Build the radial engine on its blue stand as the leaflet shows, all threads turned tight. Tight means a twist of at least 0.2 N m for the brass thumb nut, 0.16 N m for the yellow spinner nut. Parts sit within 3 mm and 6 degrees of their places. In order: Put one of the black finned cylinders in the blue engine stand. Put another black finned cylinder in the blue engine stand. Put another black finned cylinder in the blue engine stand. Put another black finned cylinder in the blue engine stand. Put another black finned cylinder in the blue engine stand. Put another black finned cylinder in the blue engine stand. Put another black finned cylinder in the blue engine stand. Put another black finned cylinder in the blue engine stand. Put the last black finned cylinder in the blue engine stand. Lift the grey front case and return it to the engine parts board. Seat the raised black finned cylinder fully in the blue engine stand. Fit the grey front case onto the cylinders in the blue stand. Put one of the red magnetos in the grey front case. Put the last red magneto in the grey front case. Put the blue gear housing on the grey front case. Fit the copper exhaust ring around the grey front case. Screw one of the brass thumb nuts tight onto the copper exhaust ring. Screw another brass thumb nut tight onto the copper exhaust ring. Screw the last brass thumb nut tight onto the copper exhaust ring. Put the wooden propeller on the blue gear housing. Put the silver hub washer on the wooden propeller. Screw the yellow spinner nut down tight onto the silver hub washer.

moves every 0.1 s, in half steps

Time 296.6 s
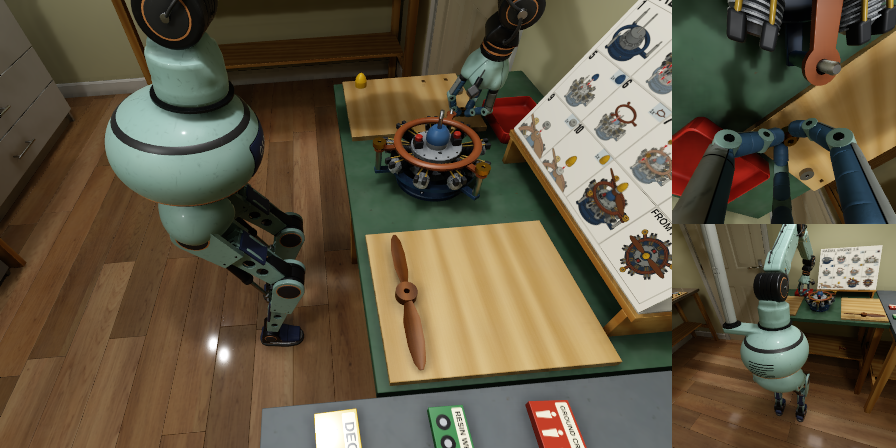C548 R570624447490598517451480585013t500492640i516505645m483506645e508510437

R499498513470500483500t500501500m524497487
R498500511468500482500t500502499i481493489m520493489
R498500511468500482500
R496500513468500482500
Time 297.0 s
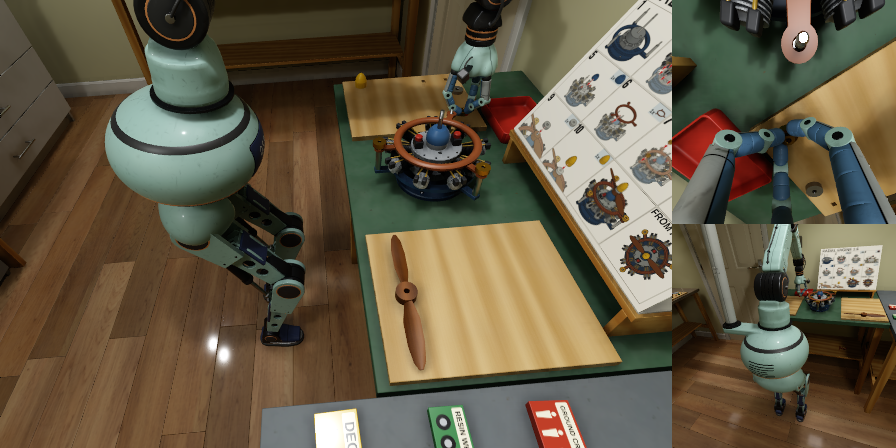C548 R570624449503600494450507586012t500492640i516503645m483505645e504504445

R496500513468500482500
R498500511468500482500
R498502511468500482500
R498502511468500482500
